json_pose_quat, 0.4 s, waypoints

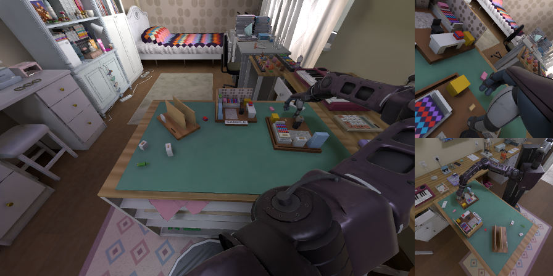R 283 -684 92, 1 0 -100, 89 -46 1, 46, tips 13 10 104, 20 68 105, 5 69 105, -9 33 55, -18 33 49. Base. Head -38 46. Camera 102 -64 470, 55 -42 -72, -62 -79 -1
{"arm": {"position": [0.283, -0.684, 0.092], "rotation": [0.002, 0.854, 0.519, 0.003], "gripper": 0.046, "thumb": [0.013, 0.010, 0.104], "index": [0.020, 0.068, 0.105], "middle": [0.005, 0.069, 0.105], "ring": [-0.009, 0.033, 0.055], "little": [-0.018, 0.033, 0.049]}, "base": [0.000, 0.000, 0.000], "head": [-0.665, 0.804]}

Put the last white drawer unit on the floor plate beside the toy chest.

{"arm": {"position": [0.337, -0.575, 0.093], "rotation": [0.021, 0.715, 0.698, -0.020], "index": [0.020, 0.069, 0.105], "ring": [-0.009, 0.034, 0.054], "little": [-0.018, 0.033, 0.051]}}
